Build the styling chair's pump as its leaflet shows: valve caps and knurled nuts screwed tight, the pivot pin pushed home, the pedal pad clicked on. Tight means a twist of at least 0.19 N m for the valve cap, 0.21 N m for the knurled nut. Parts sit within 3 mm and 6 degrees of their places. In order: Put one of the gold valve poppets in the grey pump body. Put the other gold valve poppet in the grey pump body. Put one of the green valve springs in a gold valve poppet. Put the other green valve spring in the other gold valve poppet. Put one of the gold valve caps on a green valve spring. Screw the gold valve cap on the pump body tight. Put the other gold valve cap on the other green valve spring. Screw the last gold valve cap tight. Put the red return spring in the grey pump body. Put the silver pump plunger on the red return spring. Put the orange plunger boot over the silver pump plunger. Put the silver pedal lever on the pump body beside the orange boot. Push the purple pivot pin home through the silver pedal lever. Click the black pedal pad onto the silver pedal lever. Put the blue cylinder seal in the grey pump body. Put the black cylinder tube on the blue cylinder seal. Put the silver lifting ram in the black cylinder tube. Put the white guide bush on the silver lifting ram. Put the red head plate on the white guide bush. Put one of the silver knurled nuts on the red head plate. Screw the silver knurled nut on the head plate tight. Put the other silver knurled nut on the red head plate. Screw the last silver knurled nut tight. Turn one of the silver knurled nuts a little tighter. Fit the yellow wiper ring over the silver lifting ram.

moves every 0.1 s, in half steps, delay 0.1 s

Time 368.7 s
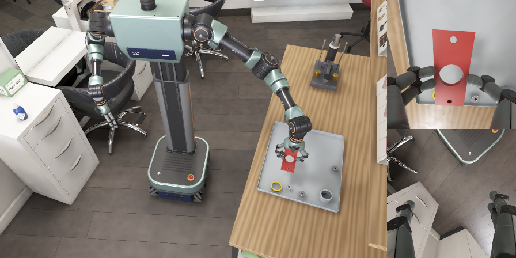C550 R357827549500600500564500423126t500425646i512574647m488574647e353732619 L597796450501600500595499469048t500533632i512467633m488467633e570719523

L490394457500466500500
L490394457500468500500
L489396459500468500500
L489396459500468500500
L490396457500468500500
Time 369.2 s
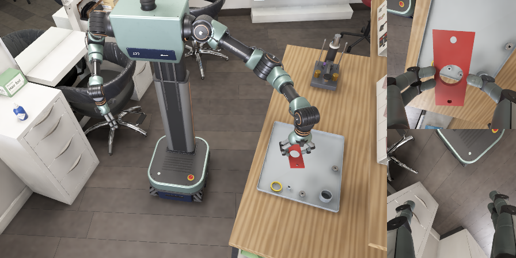C550 R357827549500600500564500423126t500425646i512574647m488574647e353732619 L595769438501600500600499499048t500533632i512467633m488467633e570713513

L490402462500468500500
L490418469500474500500
L493440480498482499500
L496464491498490499500
hold
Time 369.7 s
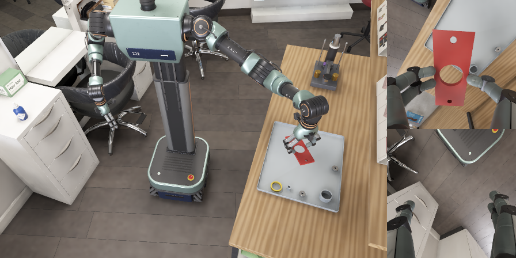C550 R357827549500600500564500423126t500425646i512574647m488574647e353732619 L593747428500600501597500525048t500533632i512467633m488467633e563708499

L496494502
hold
hold
hold
hold
